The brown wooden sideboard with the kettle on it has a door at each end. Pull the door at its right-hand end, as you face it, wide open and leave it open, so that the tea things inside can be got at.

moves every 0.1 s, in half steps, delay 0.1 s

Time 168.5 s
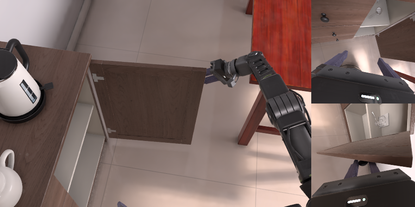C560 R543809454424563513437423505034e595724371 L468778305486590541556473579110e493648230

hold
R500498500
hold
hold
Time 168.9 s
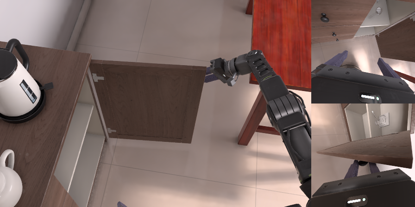C560 R543809455424563513437423505034e597727371 L468778305486590541556473579110e493648230

hold
hold
hold
R498498499
hold
hold
R498498499502502501526
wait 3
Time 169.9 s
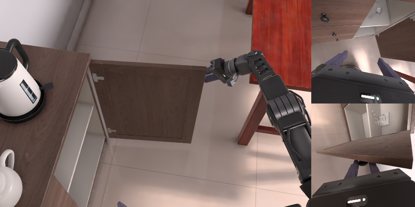C560 R543809455424563514437423505034e596726371 L468778305486590541556473579110e493648230

hold
hold
hold
hold
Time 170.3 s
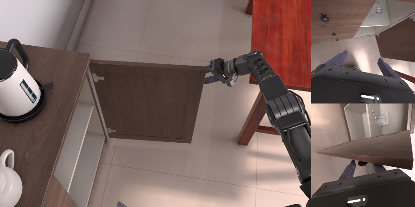C560 R542809456424563514437423505060e596726371 L468778305486590541556473579110e493648230

R507494498
R517486499
R527470501
R539450503500504500500e498450506
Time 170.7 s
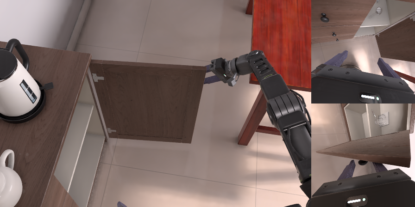C560 R544808456424563514437423505060e596724371 L468778305486590541556473579110e493648230

R543430504500510500500
R539412504500518500500
R531400502500524500514
R523396501500524500500
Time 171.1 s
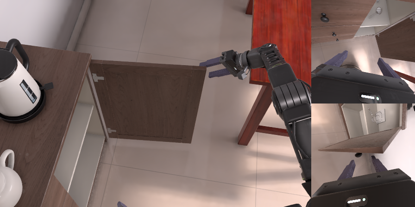C560 R553793457425563521438422510060e595706371 L468778305486590541556473579110e493648230

R516396501498520499534e488404466
R515396501498518499500e487416462
R512400502500518500533
R511412499500514500500
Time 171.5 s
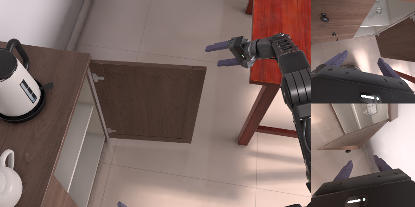C560 R557771458429563533440422520081e593683364 L468778305486590541556473579110e493648230

R507430498500510500520
R504452499500506500500
R504472501
R503488499500502500500
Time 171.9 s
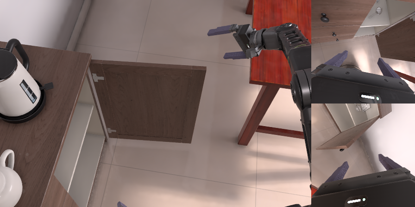C560 R558755458433563539442422525110e594672357 L468778305486590541556473579110e493648230

hold
hold
hold
hold
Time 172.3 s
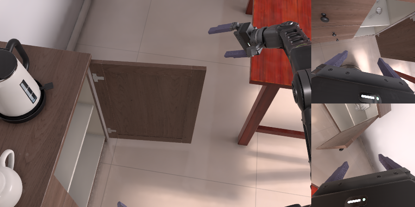C560 R559754458433563540443422526110e594671357 L468778305486590541556473579110e493648230

hold
hold
hold
hold
